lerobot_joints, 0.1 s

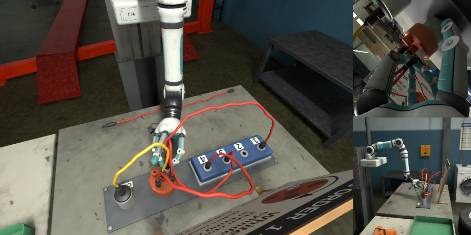R joints -2 70 104 29 -60 -94, 687 -86 123, 82 -40 -42, 43 90 -2, 12, tips 0 -15 146, 90 -29 145, 3 12 144, -9 11 145, -98 -32 141. Torso joints 894. Base. Camera 930 -163 637, -61 26 -75, 36 93 2
{"j1.pos": -1.7, "j2.pos": 69.8, "j3.pos": 104.4, "j4.pos": 29.0, "j5.pos": -59.8, "j6.pos": -94.1, "grip.pos": 8, "thumb_x.pos": 0.0, "thumb_y.pos": -15.2, "thumb_z.pos": 146.1, "index_x.pos": 90.0, "index_y.pos": -28.9, "index_z.pos": 145.0, "middle_x.pos": 3.4, "middle_y.pos": 11.7, "middle_z.pos": 143.8, "ring_x.pos": -9.3, "ring_y.pos": 11.3, "ring_z.pos": 144.6, "little_x.pos": -98.3, "little_y.pos": -32.1, "little_z.pos": 141.1, "t1.pos": 894.1, "forward.pos": 0.0, "left.pos": 0.0, "turn_left.pos": 0.0}

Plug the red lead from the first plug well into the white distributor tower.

{"j1.pos": -1.5, "j2.pos": 69.5, "j3.pos": 104.6, "j4.pos": 28.8, "j5.pos": -58.4, "j6.pos": -93.9, "grip.pos": 0, "thumb_x.pos": 0.0, "thumb_y.pos": 6.8, "thumb_z.pos": 131.1, "index_x.pos": 90.9, "index_y.pos": -29.9, "index_z.pos": 144.0, "middle_x.pos": -2.6, "middle_y.pos": -2.3, "middle_z.pos": 133.8, "ring_x.pos": 1.7, "ring_y.pos": -2.7, "ring_z.pos": 133.6, "little_x.pos": -101.3, "little_y.pos": -33.1, "little_z.pos": 139.1, "t1.pos": 893.0, "forward.pos": 0.0, "left.pos": 0.0, "turn_left.pos": 0.0}
